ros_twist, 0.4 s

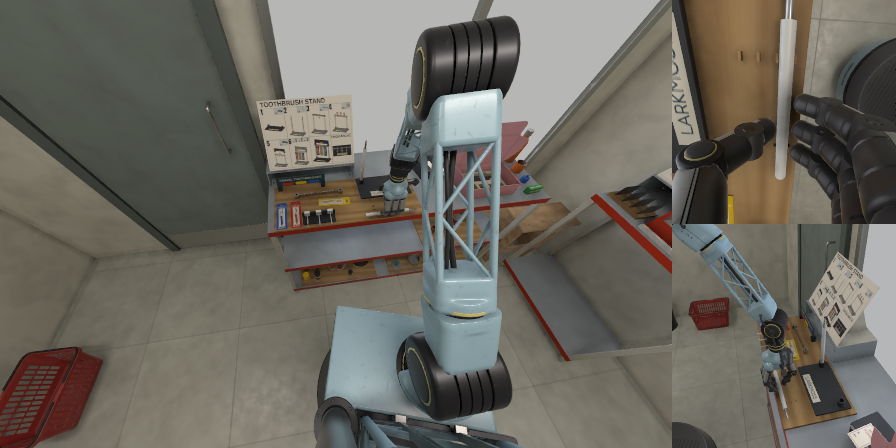R 681 68 58, 0 0 -100, -96 -29 0, 16, tips 0 -21 176, 30 19 178, 0 19 178, -30 19 178. Base. Camera 11 213 843, 57 8 -82, 14 -99 0

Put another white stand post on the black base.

twist: {linear: {x: 0.001, y: 0.001, z: -0.023}, angular: {x: 0.02, y: 0.00, z: 0.00}}
gripper: {position: 0.016}
thumb: {thumb_x: 0.000, thumb_y: 0.000, thumb_z: 0.000}
index: {index_x: 0.000, index_y: 0.000, index_z: 0.000}
middle: {middle_x: 0.000, middle_y: 0.000, middle_z: 0.000}
ring: {ring_x: 0.000, ring_y: 0.000, ring_z: 0.000}
cmd_vel: {linear: {x: 0.000, y: 0.000}, angular: {z: 0.000}}
